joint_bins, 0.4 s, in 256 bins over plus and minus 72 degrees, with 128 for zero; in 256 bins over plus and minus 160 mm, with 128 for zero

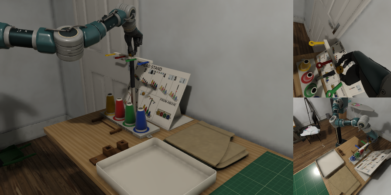R joints 67 63 -44 64 81 -71 -19, 628 -485 1149, 3 -1 -100, 98 21 3, 19, tips 5 31 122, 31 62 125, 4 68 126, -10 42 56, -22 42 51. Torso joints 805. Base. Camera -473 -1095 1384, 84 41 -35, 43 -90 -2

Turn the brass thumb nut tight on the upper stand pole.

131 127 129 126 129 124 123 126 135 118 129 123 142 128 129 135 128 128 127 133 128 127 132 128 128 128 128
